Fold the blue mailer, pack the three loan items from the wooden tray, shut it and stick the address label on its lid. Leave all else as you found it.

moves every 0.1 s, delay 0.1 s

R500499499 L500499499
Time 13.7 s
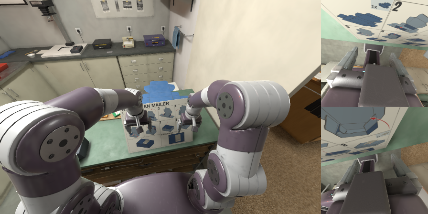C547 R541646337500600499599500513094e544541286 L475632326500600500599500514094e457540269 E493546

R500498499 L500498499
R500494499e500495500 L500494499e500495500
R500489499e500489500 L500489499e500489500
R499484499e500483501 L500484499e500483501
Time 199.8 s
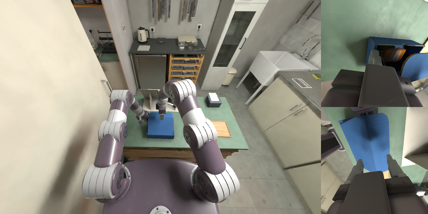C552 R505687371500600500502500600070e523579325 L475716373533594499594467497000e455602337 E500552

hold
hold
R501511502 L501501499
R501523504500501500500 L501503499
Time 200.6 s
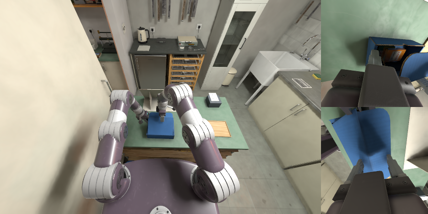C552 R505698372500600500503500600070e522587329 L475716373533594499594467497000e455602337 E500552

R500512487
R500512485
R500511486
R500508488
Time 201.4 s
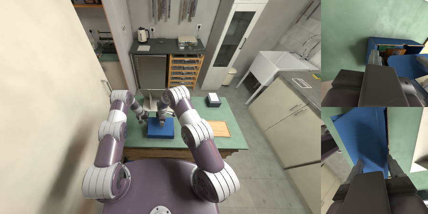C552 R505705365500600501503499600071e520589329 L475716373533594499594467497000e455603337 E500552

hold
hold
hold
R501505499
R501510499
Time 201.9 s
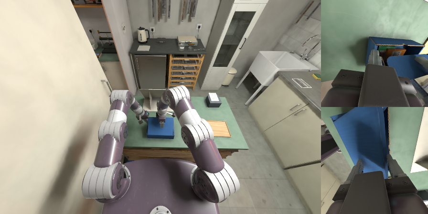C552 R505706365500600501503499600071e520589329 L475716373533594499594467497000e455603337 E500552

R501515501
R501517503
R501516505
R501514506501500500523 L499500499
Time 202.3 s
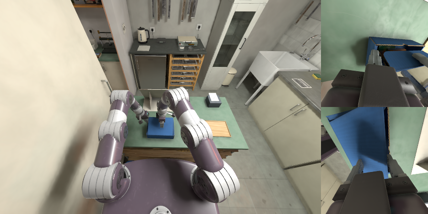C552 R505709366500600499503501600071e520594330 L475716373533594499594467497000e455603337 E500552

R502511507 L486487500
R502506507 L471472499
R501501504 L463462493
R500500502 L462461485
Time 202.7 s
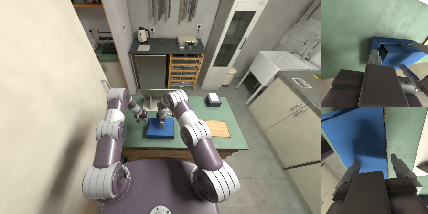C552 R505713368500600498503502600094e521598331 L469711372533594500594467498000e451598336 E500552

R500504501 L463462482
R500509502 L464463480500500501500
R500513502 L472467476500500504500
R501513501 L480472471501499508500
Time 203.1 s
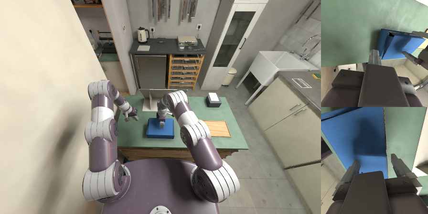C552 R505714370500600499503501600094e521600332 L453696366533594501594467498000e441582330 E500552

R501508500 L493478465503499513500
L503483460505499516500
L507486459505499517500
L506489463504499516500
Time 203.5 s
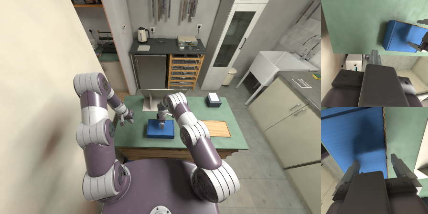C552 R506718370500600499503501600094e521603332 L449686353517598506599483498000e444566321 E500552

L504492475503500512500
L503496487
L502499494500500502500
hold
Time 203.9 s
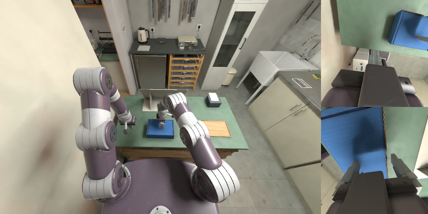C552 R505718370500600499503501600094e520603333 L450683343501599511600499498000e451559316 E500552

hold
L500499498
hold
hold
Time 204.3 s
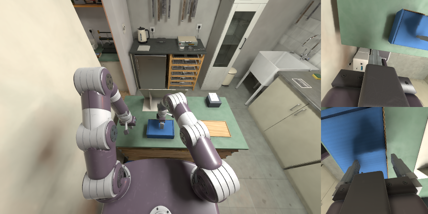C552 R505718370500600499503501600094e521603332 L451683342501599511600500498000e451559316 E500552

R501480499
R503462499502503500460
R511464497505520502460
R522478494508538505460
